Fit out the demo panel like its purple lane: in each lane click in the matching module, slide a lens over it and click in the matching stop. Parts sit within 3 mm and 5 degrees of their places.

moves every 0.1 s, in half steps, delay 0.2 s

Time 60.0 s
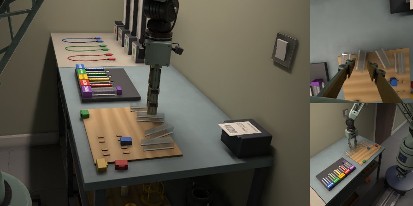C525 R510631523500600500504500400051e473451463

R497518499
R500512500
hold
R500502500
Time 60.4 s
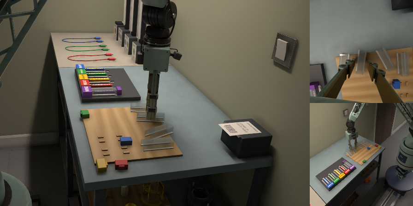C525 R510635522500600500503500400051e474454465

R500500500500500500476
hold
hold
hold
hold
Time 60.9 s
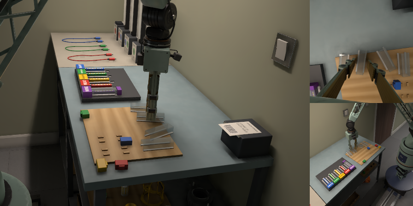C525 R510636523500600500503500400048e474454466

hold
hold
R500500500500500500495
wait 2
R499480505
R495460515
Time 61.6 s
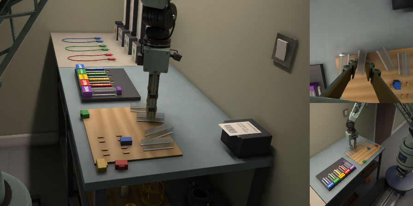C525 R510636523500600500503500400030e474454466

R484444537500498500500
R476442559
R469446580498496501500
R466456590500492500500
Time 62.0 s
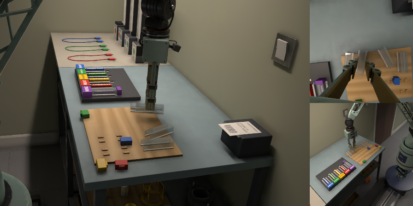C525 R507625530500600500504500400030e469450464

R464468599500492500500
R461474601503492501500
R462480602503492501500
R462486602503492501500
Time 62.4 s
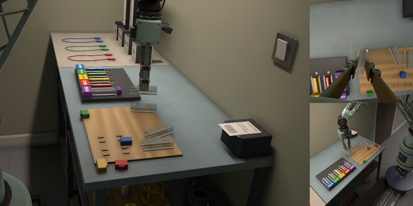C525 R500617550501600499509498400030e462454471

R462492602503492501500
R462494602505492501500
R462496602505490501500
R460500603504490500500
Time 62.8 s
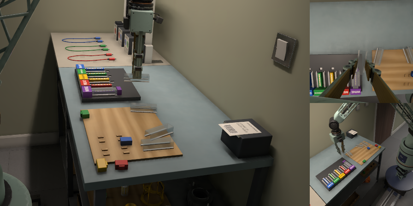C525 R492615571500600498515498401030e458462483

R461508605504492500500
R463512604504492500500
R464516603504492500500
R461522601504492500500
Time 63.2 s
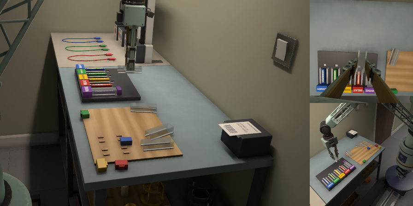C525 R484615593500600498521498402030e454473496

R463532597504492500500
R466542593505494501500
R474550575505496501500
R481554555504496500500
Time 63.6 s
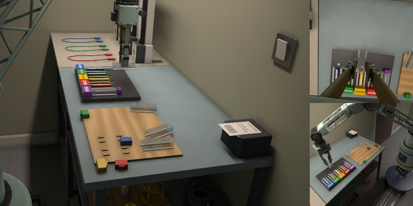C525 R476621613500600498527498404030e450490509

R488546532
R497536515
R502520503
hold
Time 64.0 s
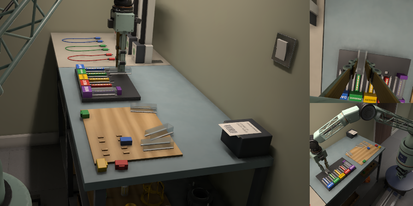C525 R473630621501600499528499404030e449501516

hold
hold
R496504500
R492508498
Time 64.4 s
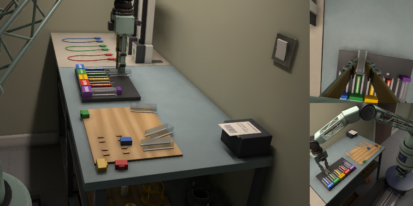C525 R473631621500600500528500404030e449500515

R488508495
R486504496
R486500496
R486500496
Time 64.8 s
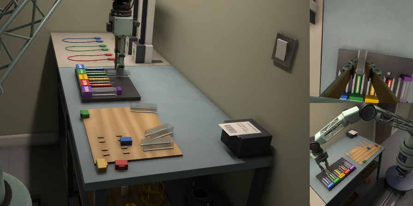C525 R471632621501600500528500404030e448500515

hold
hold
hold
R484500496
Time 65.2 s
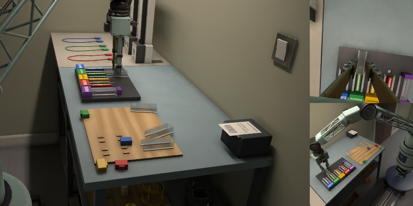C525 R470632620501600500528500404030e447499515

R467500491
R449498483
R438500480
R436500481
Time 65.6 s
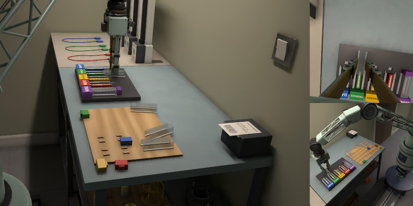C525 R463632619501600500528500404030e443496514

R442500483
R454500485
R465500488
R475500493
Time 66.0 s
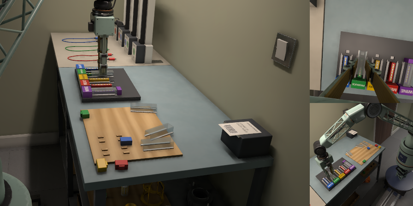C525 R451632615501600501528500404030e436491512

R485500495
R495500499
hold
hold
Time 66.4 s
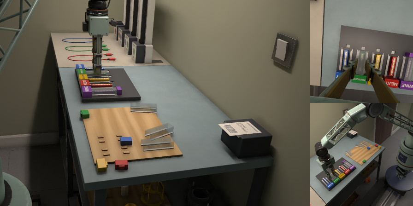C525 R448632614501600500528500404030e434490512

R500500500500500500510
R500498500500500500513
hold
hold
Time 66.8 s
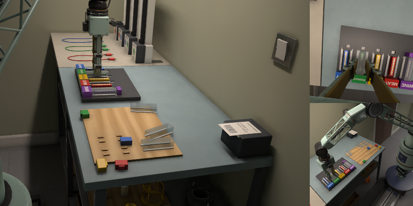C525 R448632614501600500528500404031e434490512

hold
R502498499
R505482493
R511462482500500500508
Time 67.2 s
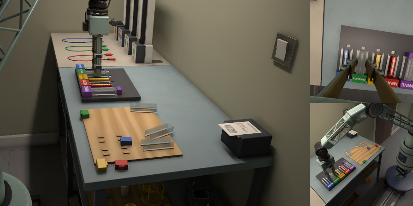C525 R448632614500600500528500404044e434490512

R524446461500498500500
R539446439500496500500
R551452420500492500500
R554460414498490501500
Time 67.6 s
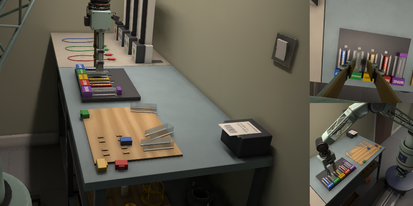C525 R453623606501600501530500404052e437480504

R559470409498490501500
R559474406496490500500
R558478405496490500500
R559484406496490500500
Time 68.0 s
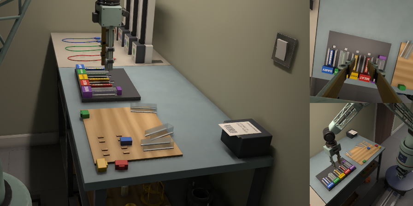C525 R464616587500600502537502407052e443465490

R560488404495490499500
R561490405495490499500
R559494406495490499500
R561496405496490500500
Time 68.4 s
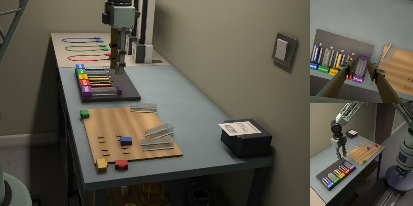C525 R477613567500600502543502410052e449454477

R560498404497490499500
R562500403496488498500
R560504404496488498500
R561508405495490499500
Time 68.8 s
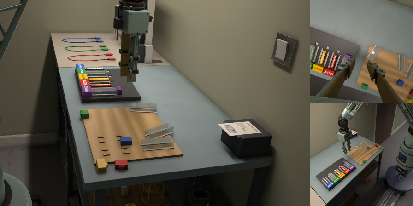C525 R489612546500600502550502414052e456447465

R561508405495490499500
R559512406496490498500
R559518406497490499500
R559522406497490499500
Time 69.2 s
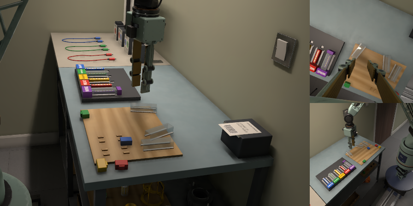C525 R502614526500600502557501418052e462443455

R560528408495490499500
R554536414495492499500
R547544429496494498500
R536548445
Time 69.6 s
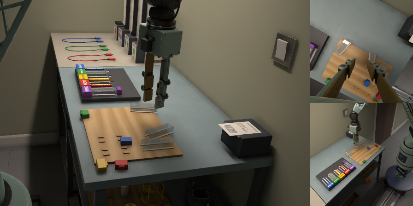C525 R514620506499600501563502422052e471442448

R521544468496498498500
R510536485
R502520496
hold
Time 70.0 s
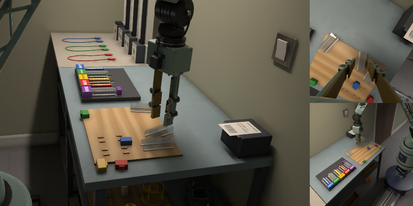C525 R519629498499600501564501423052e478445449

R500500500
hold
R500502500
R495512496
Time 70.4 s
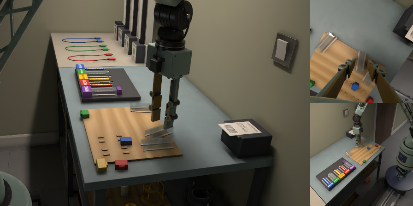C525 R519630498500600500564500423052e478446449

R492524493
R493528495
R497522499
R500514500
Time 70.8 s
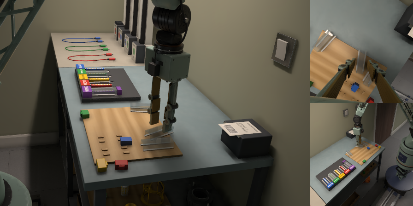C525 R518634497500600500564500423052e480447451

hold
R500502500
R500500500500500500476
hold
hold
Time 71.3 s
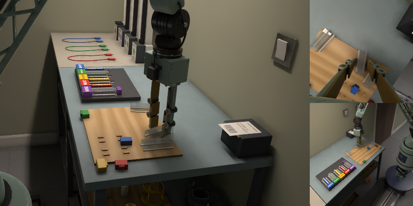C525 R517636497500600500564500423052e481448452

hold
hold
hold
hold
hold
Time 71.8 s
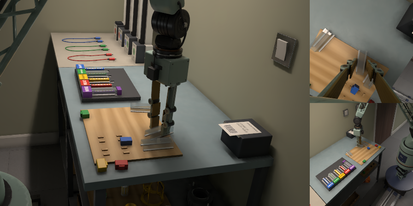C525 R517636497500600500564500423031e480448452

R500500500500500500495
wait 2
R496482509
R491466524500502500500
R480456550500504500500
R474460575500506500500
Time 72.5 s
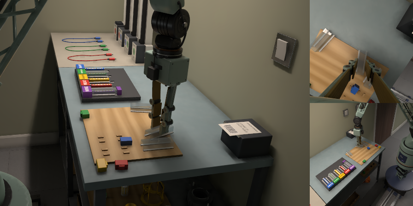C525 R517633498500600500564500423030e478447451

R465464591500510500500
R461470598501512502500
R460480603503512501500
R460484603504512502500
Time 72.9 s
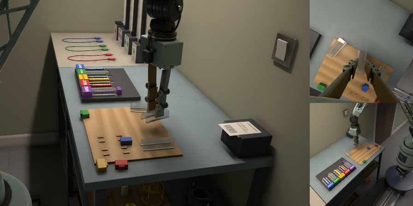C525 R511625514501600499559498420030e470447457

R459488606504512502500
R461490605504512502500
R459492606504512500500
R460496603504512500500
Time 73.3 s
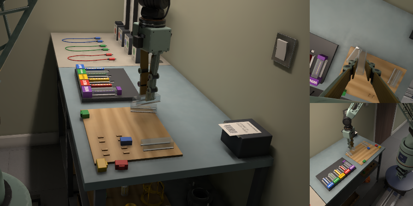C525 R503621536500600498552498415030e464452468

R461498605504512500500
R462502607505512501500
R459502606505512501500
R459506606504512500500
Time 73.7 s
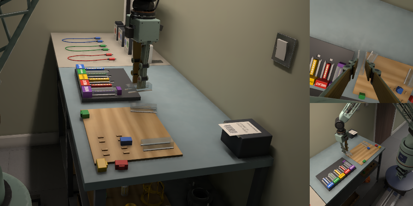C525 R495620559501600498544498410030e459459480

R460510603504512500500
R461514605504512500500
R463518604505512501500
R465524600504510500500
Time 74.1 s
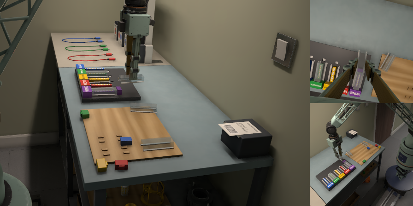C525 R486621581501600498536498407030e455470492

R468532585504508500500
R474536568504506500500
R485536543
R494532522
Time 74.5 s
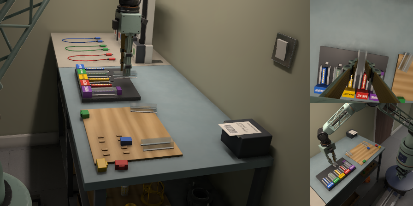C525 R479626600501600498529498404030e451484505

R499518507
R502506499
hold
hold
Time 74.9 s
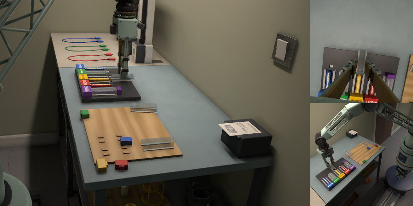C525 R478631605501600500528499404030e451487507

R499504498
R495508499
R489508497
R486504496
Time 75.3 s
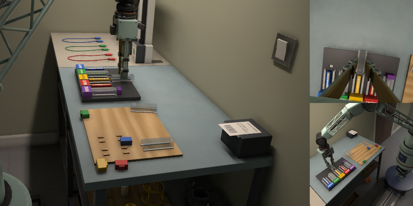C525 R478632605501600500528500404030e451487507

R486500496
R488500495
R492500498
hold
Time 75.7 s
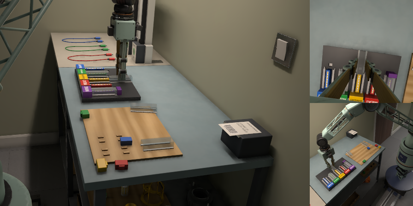C525 R475633604501600500528500404030e450486506

hold
hold
R485500495
R469500490
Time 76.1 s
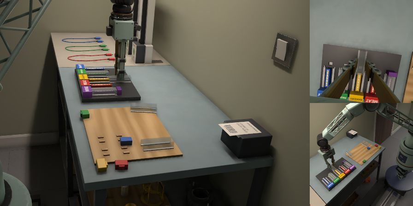C525 R474633604501600500528500404030e450486506

R449500483
R438500480
R435500479
R440500484
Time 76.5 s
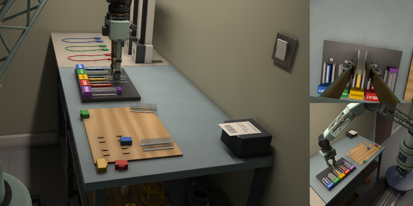C525 R467633602501600501528500404030e444482505

R454500487
R466500489
R477500492
R485500495499500503500
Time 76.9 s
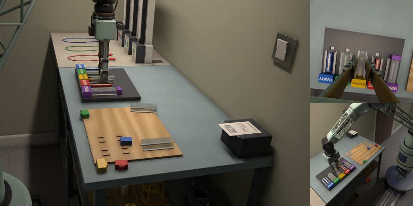C525 R455633598501600500528500404030e438479504

R492500498
hold
hold
R500500500500500500510
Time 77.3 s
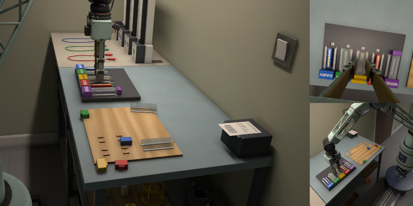C525 R453633598500600500528500404030e437479503

R502500499500500500513
hold
hold
hold
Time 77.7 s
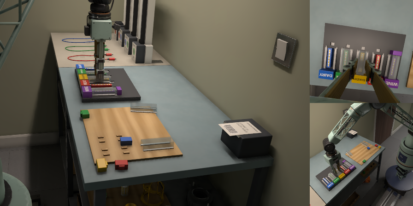C525 R453633597501600500528500404030e437478503

hold
hold
R500496500
R502480496
R506458490500500500508
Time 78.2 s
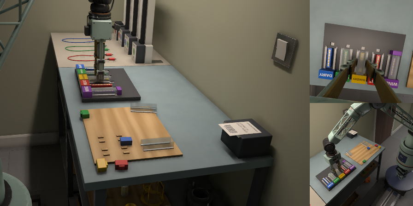C525 R453633597501600500528500404044e437478503

R515438471
R526430453
R538434433
R542442421
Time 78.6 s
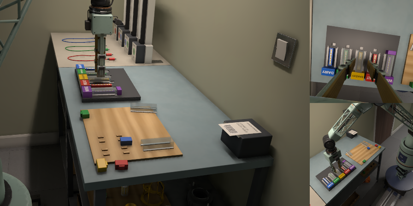C525 R455623593501600501528500404052e438469496

R546454412
R550462410
R551470407
R551476404
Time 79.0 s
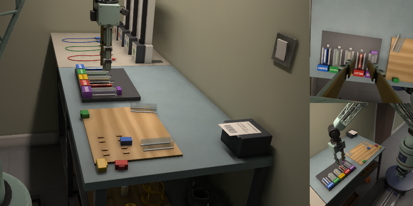C525 R464612576501600502528502404052e442455481

R553480403
R553484403496498500500
R553488403
R553492403
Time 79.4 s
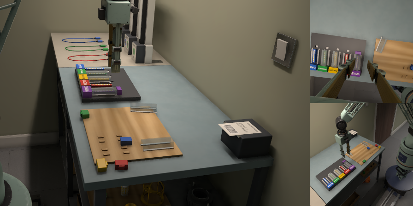C525 R474607556500600502528502404052e447445466

R553496403
R552498401
R552502401
R553504403
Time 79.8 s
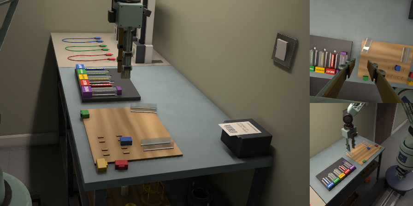C525 R485605535500600502529502404052e452439453

R554508405
R553512403
R553520403
R553522403495498499500
